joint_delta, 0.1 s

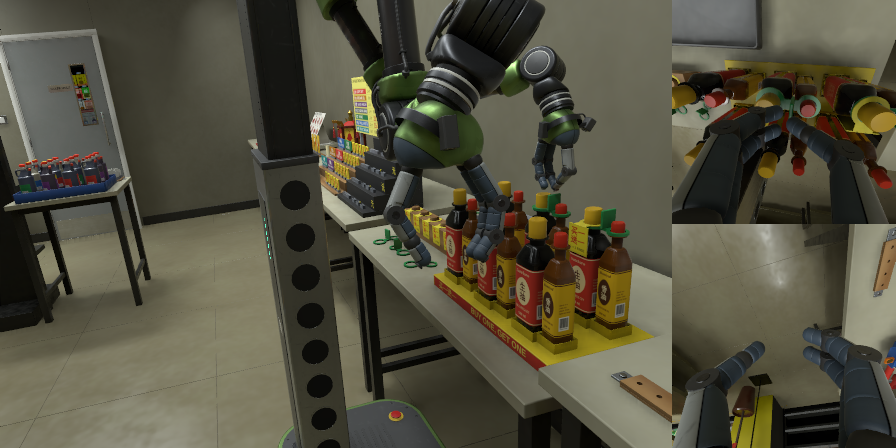R joints 97 4 114 -41 -104 -99, -40 -641 359, -3 -21 -98, 99 -17 1, 42, tips 0 -30 145, 12 29 147, -12 29 146. L joints -52 24 77 21 -77 139, 409 -240 292, 1 14 -99, -5 -99 -14, 4, tips 0 11 143, 12 -10 146, -12 -10 146. Torso joints 836. Base. Camera -257 -1060 536, 22 93 -29, 96 -26 -10

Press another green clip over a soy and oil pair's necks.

R500499501500500500501t500501500i500500500m500500500 L525436612548422409505t500501501i500496500m500496500 B500500500
